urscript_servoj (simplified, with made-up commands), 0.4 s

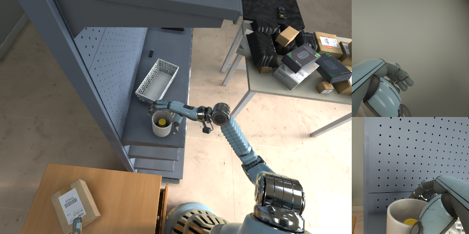R joints -16 23 49 125 66 -66 11, 370 -429 1102, 37 47 -80, 90 -38 19, 108, tips 16 27 126, 25 151 127, 7 151 127, -11 152 122, -28 154 105. L joints 37 31 -37 132 -20 -65 151, 535 -6 1330, 45 -88 17, -89 -46 -1, 108, tips 16 -23 126, 25 -155 127, 7 -155 127, -11 -156 122, -28 -156 103. Torso joints 531. Camera 315 -91 1824, 0 -46 -89, -98 -20 10
right: servoj([-0.2860, 0.3957, 0.8482, 2.1852, 1.1603, -1.1513, 0.1848])
right: rq_move(0)
right: set_thumb([0.016, 0.027, 0.126])
right: set_index([0.025, 0.151, 0.127])
right: set_middle([0.007, 0.151, 0.127])
right: set_ring([-0.011, 0.152, 0.122])
right: set_little([-0.028, 0.154, 0.105])
left: servoj([0.6461, 0.5331, -0.6484, 2.2993, -0.3529, -1.1382, 2.6363])
left: rq_move(0)
left: set_thumb([0.016, -0.023, 0.126])
left: set_index([0.025, -0.155, 0.127])
left: set_middle([0.007, -0.155, 0.127])
left: set_ring([-0.011, -0.156, 0.122])
left: set_little([-0.028, -0.156, 0.103])
set_torso([0.531])

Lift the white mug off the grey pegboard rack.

right: servoj([-0.2873, 0.3930, 0.8455, 2.1844, 1.1589, -1.1495, 0.1821])
right: rq_move(21)
right: set_thumb([0.016, 0.031, 0.128])
right: set_index([0.025, 0.146, 0.127])
right: set_middle([0.007, 0.146, 0.127])
right: set_ring([-0.011, 0.147, 0.122])
right: set_little([-0.028, 0.150, 0.106])
